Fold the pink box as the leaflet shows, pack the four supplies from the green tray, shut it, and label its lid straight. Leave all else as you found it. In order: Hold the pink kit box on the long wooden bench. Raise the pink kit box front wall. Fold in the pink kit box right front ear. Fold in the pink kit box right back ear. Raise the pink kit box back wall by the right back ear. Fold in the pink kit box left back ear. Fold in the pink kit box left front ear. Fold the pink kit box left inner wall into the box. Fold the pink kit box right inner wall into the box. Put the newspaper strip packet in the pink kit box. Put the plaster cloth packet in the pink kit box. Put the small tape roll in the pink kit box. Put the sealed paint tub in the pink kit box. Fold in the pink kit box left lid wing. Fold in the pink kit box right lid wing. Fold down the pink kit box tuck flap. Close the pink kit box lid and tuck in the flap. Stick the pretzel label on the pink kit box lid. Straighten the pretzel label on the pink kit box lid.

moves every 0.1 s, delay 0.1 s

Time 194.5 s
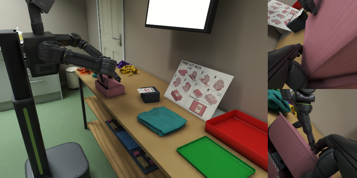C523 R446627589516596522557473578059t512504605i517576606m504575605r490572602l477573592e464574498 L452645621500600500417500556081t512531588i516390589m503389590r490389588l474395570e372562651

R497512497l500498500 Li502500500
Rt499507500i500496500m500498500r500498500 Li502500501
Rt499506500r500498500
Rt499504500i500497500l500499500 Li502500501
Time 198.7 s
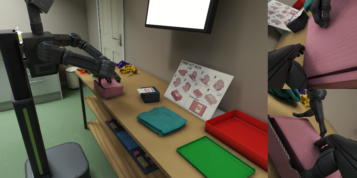C523 R442635585505600506558492581077t514508606i517594602m502599601r489591601l477584588e463577499 L452644621500600500417500556081t513531588i518390590m503389590r490389588l474395570e373562651

R500505501483500513500t500521498i500479506m501485504
R500505500482500513500t499517499i501481506m501486505
R499506500482500513500t499515499i501481506m501486505
R499507499484500512500
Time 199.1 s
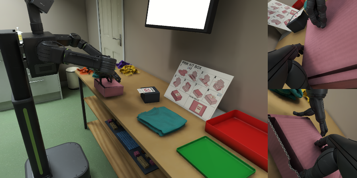C523 R442633586498600497559503581077t514509606i516596601m502600600r489592601l477584588e464573502 L452644621500600500417500556081t513531588i518390590m503389590r490389588l474395570e373562651

Rt500517498i501480506m502484505
Rt500519498i502479507
Rt500510500i502483506m502486505
Rt499503500i502486505m502487505
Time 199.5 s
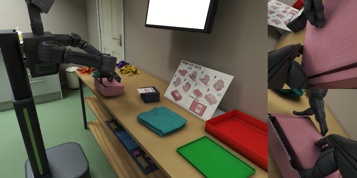C523 R443632586496600493559508580076t514509606i515596601m501601600r489592601l477584588e464571503 L452644621500600500417500556081t513531588i517390589m503389590r490389588l474395570e373562651

Rt499499500i502488505m502489505
Rt499496499i502489504m502490504 Lt500500501i501501501m500500501r500501500l501501501
R495514496492499507500t499498500i502488505m502489505 L500496501t500494506i501506505m500506505r500506505l502505506
R495515495495499505500t500509500i502483506m502486505 L501489503t500489509i501512509m500512509r500511509l502510510
R495515494498499502500t500517499i502479507m502485505e499504500 L499480504500501499500t500489508i501512509m500512509r500511509l501511510
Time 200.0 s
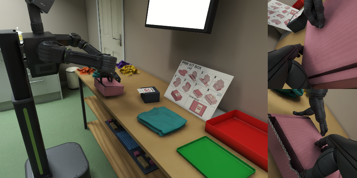C523 R443632586496600494559507580077t514509606i515596601m501600600r489591601l477584588e464572503 L452644621500600500417500556081t513529592i517393592m503392593r490392590l475399575e373562651

R495515494499499501500t500518498 L497473503499502499500t500492505i500512508m500512508r500512508l501510508
R496514495500499500500t500520498i501478507m502484505 L491466501498504498500t500496503i500510507r500506504l500505503
R496513496502499499500i501479506 L485460498497506497500t500497502i500504503m500505503r500506503l500503502
R497512496503499498500 L476459493497508496500t500496502i500504502m500504502r500504502
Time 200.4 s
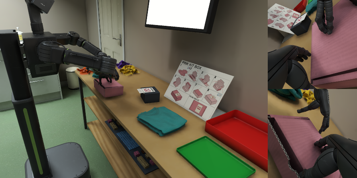C523 R442634585501600501559498581076t515508606i516594602m502599601r489590601l477584588e464573501 L451636622501600499419502558081t513518599i518407602m503406603r490405599l476410584e370559653

R497511496503500498500t499520499 L467462489496509496500t500494503e464485515
R498509497503500498500 L458473484496511496500t500492502i500508503m500505501e463489513
R499508498502500499500 L450485479496512496500t500503498i500501500m500500501
R499507498501500499500t499518498i500484504 L447502473496513496500t500498501m500499500
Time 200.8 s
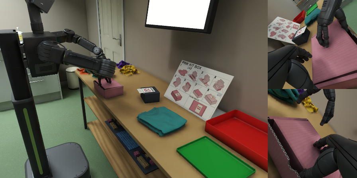C523 R441636585507599509559489580072t514509607i517590604m503595603r489587602l477584588e463577499 L441625619506600495425508566081t513511602i518412604m503410604r490408601l476411584e359554658

R499506499500500500500 L448518467496513496500t500501501i500497499
Rt500516499m500491502 L458524470496511497500
R500505499t499507500i501490503m500494502 L473519479
Rt499501500i501493502m500495501 L487510489498504500500
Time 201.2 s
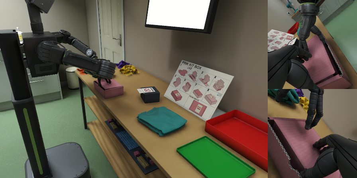C523 R441636585509599512558486580069t514510606i517589604m503593603r489586602l477584588e463578498 L427629610510599491434513574081t513513602i518409603m503409604r490408601l476411584e349556660

Rt499497500i501495502m500496501
Rt499501500i501494502
Rt499500500i501495502
Rt499499500i501496501
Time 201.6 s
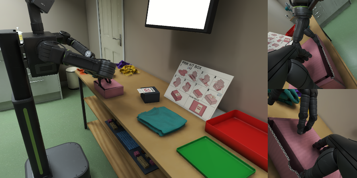C523 R441636585508599512558486580069t514508607i517588605m503592603r489586602l477584588e463578498 L425631608509599489436514576081t513513603i518410604m503409604r490408601l476411584e347558660

Rt499498500m500498501
Ri501497501
Rt499497500 L500501499
hold
Rt499500500i500496502m500497501
Rt499501500i500495502 L500500499
Rt499503500i500494502m500496501
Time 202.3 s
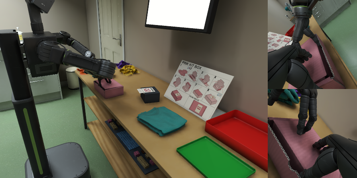C523 R441636585508599511558486580070t514508607i517588604m503593603r489586602l477584588e463578498 L425631608509599489436514576081t513513603i518410604m503409604r490408601l476411584e347558660

Rt499507499i500491502m500495501
hold
Rt499505499i501492502 L500501499
Rt499505500 L501507498500499500500e506499499
Rt499504500 L501513498500498500500e508504498
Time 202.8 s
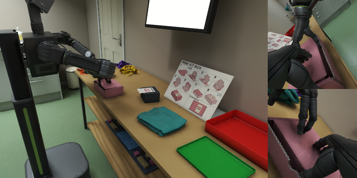C523 R441636585508599511558486580069t514509606i517588604m503593603r489586602l477584588e463578498 L425631608509599489436514576081t513513603i518410604m503409604r490408601l476411584e348558660

Rt499502500i500494502m500496501 L501516498e508505498
Ri500493502 L501516498
Rt499504500 L500515498
Rt499503500 L501513499
